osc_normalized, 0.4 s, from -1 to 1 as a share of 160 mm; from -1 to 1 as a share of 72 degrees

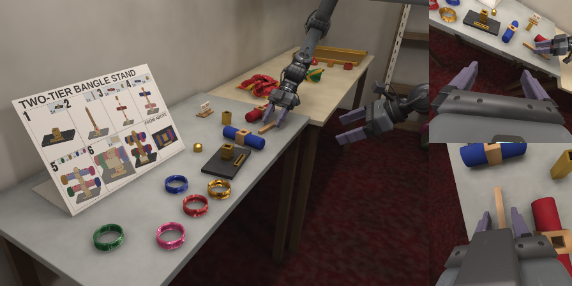R 390 -172 27, 63 23 -74, 34 -94 0, 46. L 403 158 139, 45 -68 -58, -77 -63 15, 94. Base. Camera 1122 706 532, -43 -77 -47, -88 48 1

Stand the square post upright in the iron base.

[0.006, -0.002, -0.037, 0.000, 0.000, 0.000, 0.03, 0.000, 0.000, 0.000, 0.000, 0.000, 0.000, -1.00, 0.000, 0.000, 0.000]
